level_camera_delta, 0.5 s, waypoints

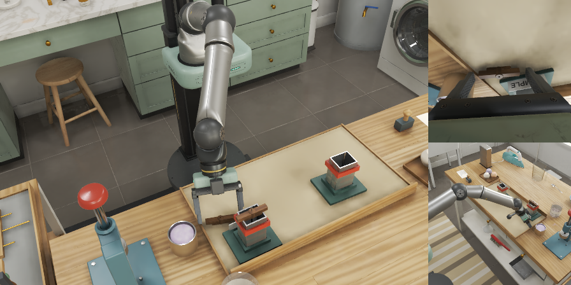R -39 866 647, 7 89 -46, 99 0 15, 100. Base. Camera 898, -4 68 73, 100 6 0

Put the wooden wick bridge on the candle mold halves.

R500500500500500500469
